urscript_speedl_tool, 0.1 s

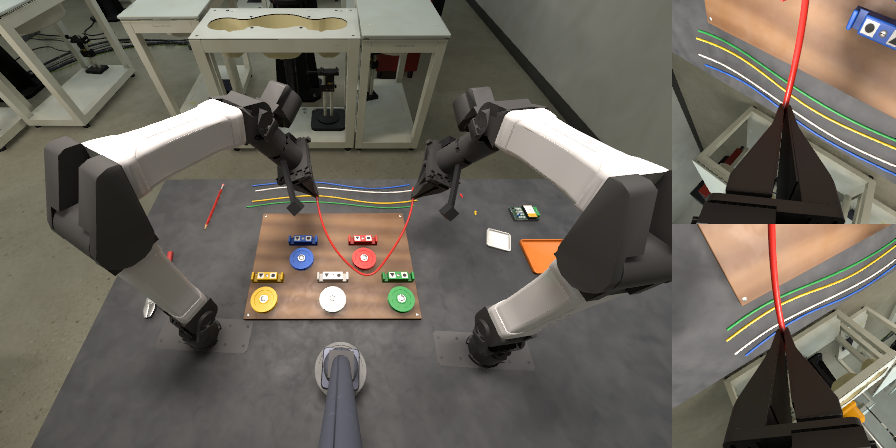R 186 484 435, -45 84 30, -88 -47 0, 3. L -49 479 437, 44 86 26, -89 46 0, 3. Camera 636, 0 81 59, 100 0 0

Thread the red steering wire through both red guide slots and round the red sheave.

speedl(in_tool([0.035, -0.050, -0.004, -0.01, 0.05, 0.05]), a=5) # right
rq_move(255) # right
speedl(in_tool([0.023, 0.032, -0.003, 0.05, -0.01, -0.05]), a=5) # left
rq_move(255) # left
